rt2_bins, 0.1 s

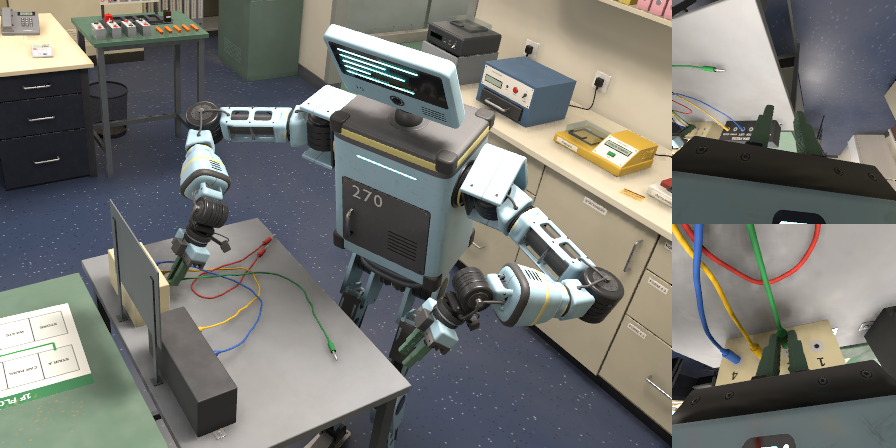R 467 -384 58, 42 -21 -88, 40 92 -2, 12. L 441 277 182, 34 -38 -86, 75 66 1, 29. Base. Camera 1479 649 1196, -73 -41 -54, -55 83 11

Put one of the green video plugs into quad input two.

0 130 126 128 128 128 128 255 128 128 128 128 128 128 187 128 128 128
